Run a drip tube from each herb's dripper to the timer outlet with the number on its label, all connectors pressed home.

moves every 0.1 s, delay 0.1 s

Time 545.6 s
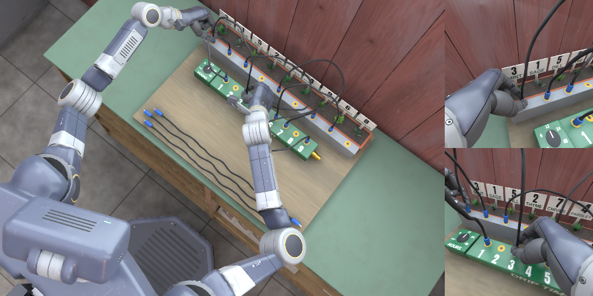C574 R524819389463583542562488578000t519541624i519555626m507545562r490543556l479541551e544789272 L497812434549583473437511423000t519461624i517444626m507456564r490458558l478459552e408787370

hold
hold
R504522499t497510497i500486495m500500501l500500501 L500521501t496493498i500508497m500500502r500501501l500500501
R504520499t497503499i499492497m500499505r500499503l500499503 L500519501t496498499i500504498m500501504r500500502l500501503
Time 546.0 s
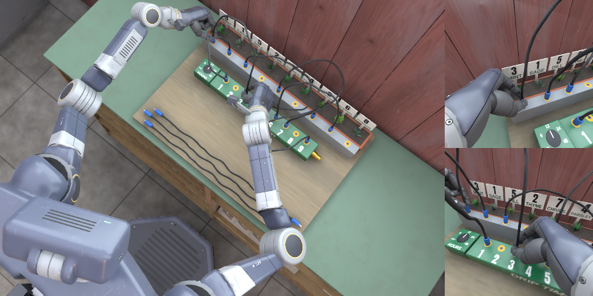C574 R524819389463583542562488577000t519541624i519555626m507545562r490543556l479541551e544789272 L497812434549583473437511423000t519461624i517444626m507456566r490458558l479460553e408787370

R503516499t496495500i498501499m500499509r500499504l501498507 L501515500t496504500i499498499m500501507r500503504
R502511499t496492500i498505499m500499511r500498508l500498505 L501510500t496506500i499495500m499500506r500503504
R502507499t496492500i499505499l500499504 L502505499t495506501i498495500r500502504l500500502
R502501499t496493501i498506500r500499505l500499503 L502498499t495504500i499497500m500500502r500500502
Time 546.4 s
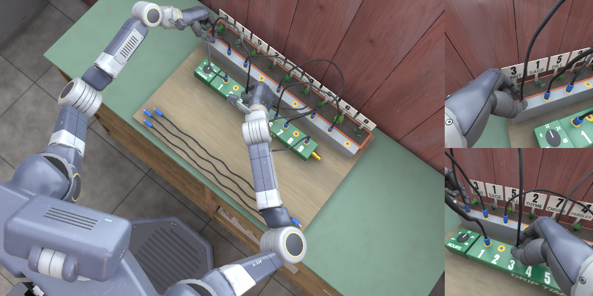C574 R524819390463583541562490578000t518537624i517557625m507544571r490541561l479540556e544789272 L497812434547584472437510423001t518465624i516441625m507457572r490460562l478461556e408786370

R500490497t497497500l500500504 L500487498i499499500r500500502
R501483493i499500500l500500503 L495483498r500499501l501500502
R506479489t500502500l500500501 L491479501r500499501e496488505
R510474487500500499500t501502500 L487476505501500501500t501498500i500501500r500499501e495484507
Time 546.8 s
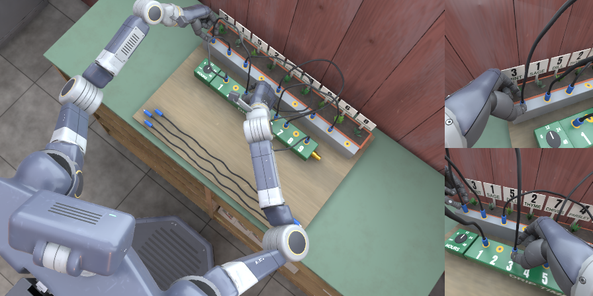C574 R525817389463584540563491577008t513530624i515562625m507544575r490540566l479539560e545788271 L497810434546584471437508423007t514469624i515439626m507456574r490461565l478461557e407785370

R514467484499500499500 L483469509l500500501e496480508
R517461481498500499500t501501500 L480462511501500502500
R519457479498500498500e516476491 L478457512502500503500
R519456478497500497500e516473491 L477455512503500504500
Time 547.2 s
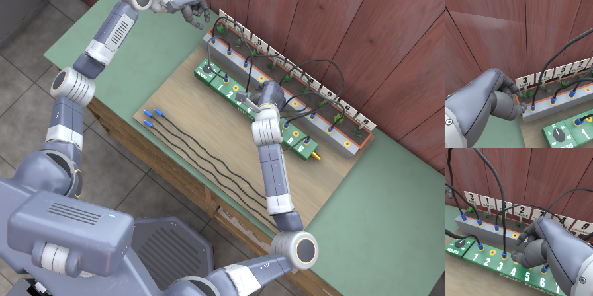C574 R531803383464585539563491577005t514532624i515561625m507544575r490540566l479539560e551782267 L490796439544585473437508423004t514467624i515439626m507456574r490460566l479461559e404777373

R519455478496500496500e513472494 L476455511505499506500
R518455478495500495500e511470495 L477455511506499508500
R518455479494500493500e509466498 L478455510507500510500
R518455479492500491500e507461500 L478456508509500512500
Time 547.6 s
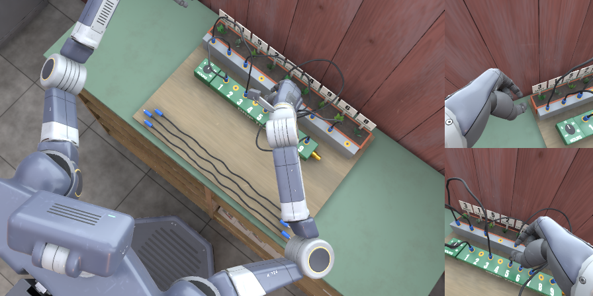C574 R540784373470589534563492577005t515532624i515561625m507544575r490540566l479539560e557770264 L479777445537591479437508423004t514467624i515440626m507456574r490460566l479461559e402763377

R518456478490500490500 L480461501509499513500
R516458477490501489500 L482467491509499512500
R513465473490501488500 L486477477509499512500
R511473466489501488500 L489486465509499513500e477494496
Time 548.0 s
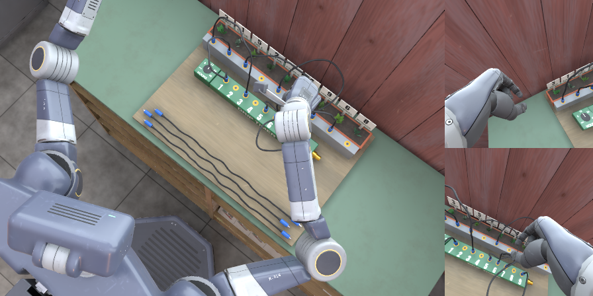C574 R548765364484596521562493578005t515532624i515561625m507544575r490540566l479539560e559752263 L470760446520598492436507423004t514467624i515440626m507456574r490460566l479461559e400749377

R509484459489501488500 L492494454509500512500e474498495
R506493453489500488500 L494499447509500512500e475498494
R505500451489500488500 L496505447509499512500
R505506451489501488500e505490472 L497511449508499512500
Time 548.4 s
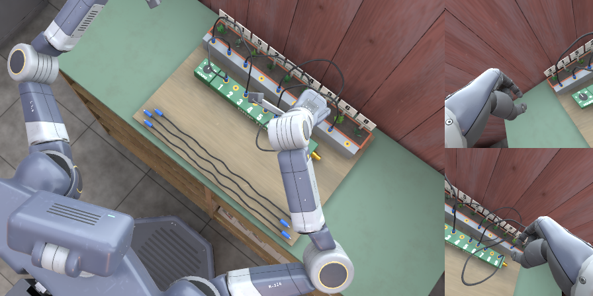C574 R553757346503600505562494578005t515532624i515561625m507544575r490540566l479539560e561742256 L465756429501600506436506423004t514467624i515440626m507456574r490460566l479461559e388748375

R504515454489501489500e504493473 L497519452508500512500
R503522457489501489500 L497525454508500513500
R504529459489501488500 L498530456508500513500
R504534461489500488500e501499476 L499533457508500512500
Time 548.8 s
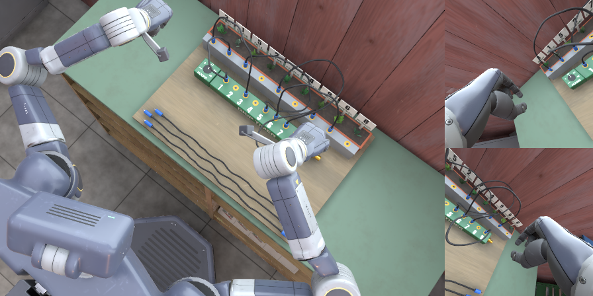C574 R555762325521597489562496578005t515532624i515561625m507544575r490540566l479539560e563739244 L462764408482596520436504423004t514467624i515440626m507456574r490460566l479461559e383747373

R504536463489500489500e500497478 L499535459508499512500e511497504
R503538465489501489500e500501484 L498536461508499512500e518493506
R501541469490501488500e500501493 L498538465509500512500e523482504
R500544474490501488500e500498502 L497542470509500512500e530474503
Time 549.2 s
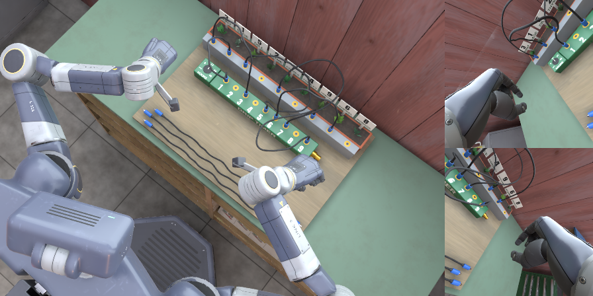C574 R558778308538589473562498578005t515532624i515561625m507544575r490540566l479539560e563740234 L461779391465588532436503423004t514467624i515440626m507456574r490460566l479461559e387746374

R499547479489501489500e501503514 L497546475508499512500e541478504
R497549484489501489500e501512525 L496549479508499512500e552484503
R497550488490500489500e501518531 L496549483508499512500e557494501
R497549489491500490500e499523532 L496548486507499511500e557505499
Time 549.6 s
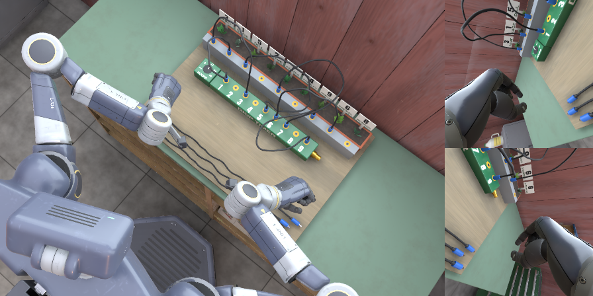C574 R558798298552575459563499578005t515532624i515561625m507544575r490540566l479539560e564742239 L459799380449574543436501423004t514467624i515440626m507456574r490460566l479461559e404736376

R497546491493501492500e498526529 L497545489505499508500e548519497
R497542494494501493500e496527525 L498541492504499506500e535527498
R498535497495500495500 L498535496503499505500
R498528499497500497500 L498528498502500503500
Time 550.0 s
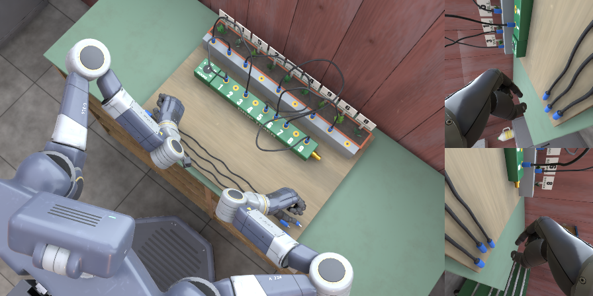C574 R558819294561562451563500577005t515532624i515561625m507544575r490540566l479539560e563753252 L458818375439562549437500422004t514467624i515440626m507456574r490460566l479461559e425743375

R498520499 L499520499501500502500
R499512499499500499500 L499512499501500501500
R500505499 L500505499
R499501499
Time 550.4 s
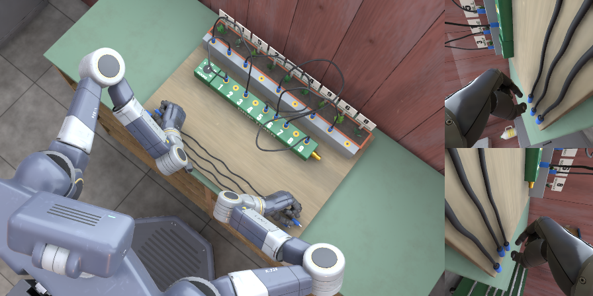C574 R558828294563558449563500577005t515532624i515561625m507544575r490540566l479539560e561760256 L458828375437559551437500422004t514467624i515440626m507456574r490460566l479461559e430751375

L499500499
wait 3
R499500500 L499500500
R499500501 L499500501
hold
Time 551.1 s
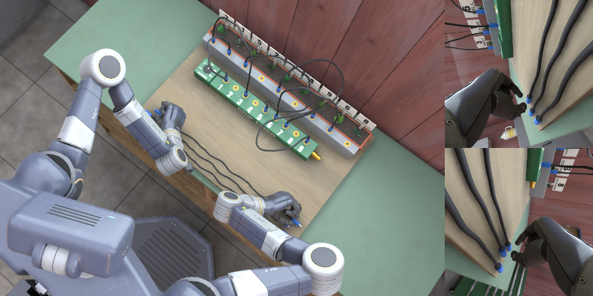C574 R558829294563558448563500577005t515532624i515561625m507544575r490540566l479539560e561760256 L458828375437559551437500422004t514467624i515440626m507456574r490460566l479461559e430751375

L499500500
hold
hold
R503502496 L499502499
R507504494e502497494 L499504499
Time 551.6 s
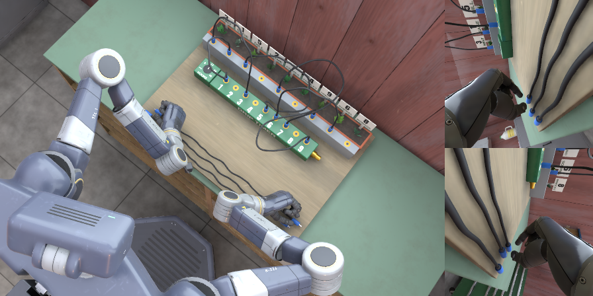C574 R558829294563558448563500577005t515532624i515561625m507544575r490540566l479539560e561760256 L458829376437559551437500422004t514467624i515440626m507456574r490460566l479461559e430751375

R508507494500499500500e502497494 L499505499
R507509495501498500500e501498496 L499506499
R503508499501496500500e501498498 L499506500
R500504503500494500500e500500499 L499505500500501500500
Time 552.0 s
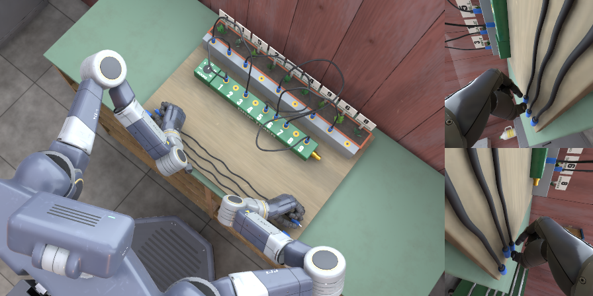C574 R561832292564559450562500578005t515532624i515561625m507544575r490540566l479539560e562759254 L457831375437559551437500422004t514467624i515440626m507456574r490460566l479461559e430753374

R496502505e499501504 L499504500
R493501506 L499504499
R493501505 L499504500
R495502503 L499503500t501500500
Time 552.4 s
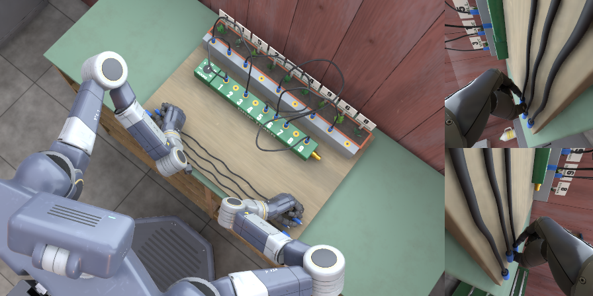C574 R560833294566558453558500582005t514532624i515561625m507544575r490540566l479539560e562759255 L457833376437559551437500423004t514467624i515439626m507456574r490460566l479461559e431755374

R496502502
R497502501t501500500i500499500
hold
Rt501504500i500496500 Lt501496500i500504500
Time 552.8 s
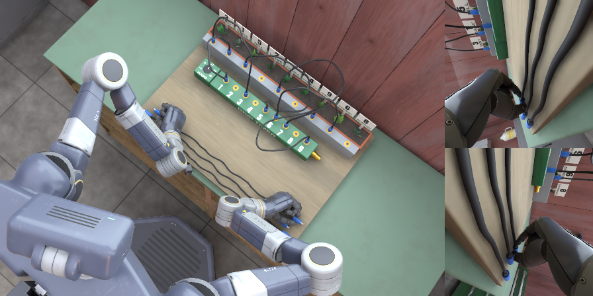C574 R559833295566558453558499581005t514533624i515562625m507544575r490540566l479539560e561761257 L457833376437558552437500423004t514467624i515439626m507456574r490460566l479461559e431755374

Rt501505500i501495500 Li501505500
Ri501494500 Lt501495500i501506500
Rt501501500 Lt501497499i501505498
Rt501505498i501493497m500500499l500500499 Lt501492498i501509497m500500498r500500499l500500499
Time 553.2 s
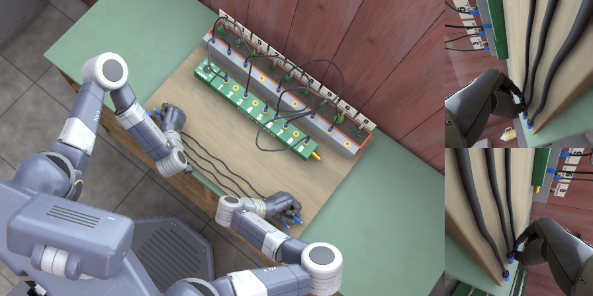C574 R559833295567558453558499581002t515535625i515560626m507544575r490540566l479539560e561761257 L458833376437558552437501423002t514466625i515441626m507456574r490460566l479461559e431755374

Rt501510497i502489496m500500497r500500497l500500497 Lt501488496i502513495m500500497r500500497l501500497
Rt501513496i502487495l501500497 Lt502488496i503514495m500500497
Rt501511496m500500497r500500497 Lm500500497r500500497
Ri502486495m500500497r500500497l501501497 Lm500500497r500500497l501500498
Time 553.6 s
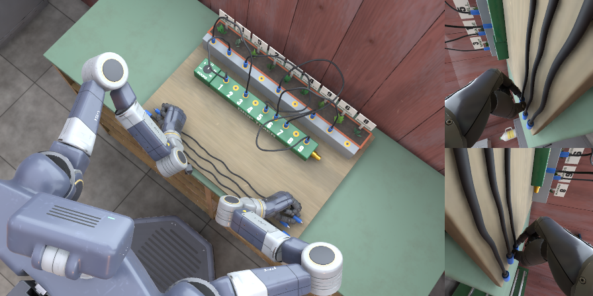C574 R559833295567558453558499581000t515536624i515560626m507544572r490540564l479539558e561761257 L458833376437558552437501423000t514464624i516441626m507456572r490460563l479461557e431755374

Rm500500497r500500497 Lm500500497l500500498
Rm500500497r500500497 Lm500500497r500500497l500500498
Rt502512496i503484494m500500497r500500497l500500498 Lt501487496i502516495m500500497r500500497l500500498
R498501500t502515495i503481493m500500497l500500498 L499501499t502484494i503518493m500500497l500499498
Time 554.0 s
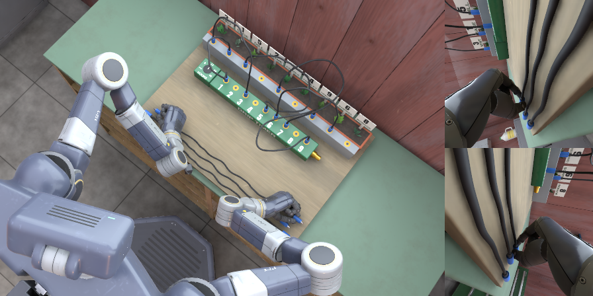C574 R559833295567558453558499581000t515537624i516559626m507544569r490540560l479540555e561761257 L458833376437558552437501423000t515464624i516441626m507456568r490460560l479460554e431755374

R498498499t502516495m500500497r500501497l500500498 L499499498i503519493m500500497r500499498l500499498e501496500
R498492499501499502500m500500497l500501498 L501492497497501498500m500500497e498490501
R499484499502500504500t502514495i503484494m500500497 L504482495496501497500t502484494r500499498l500499499
R499474499504500506500t502510497i502490497r499501499 L508471491494501495500t502488496i502513495m500499498l500499499
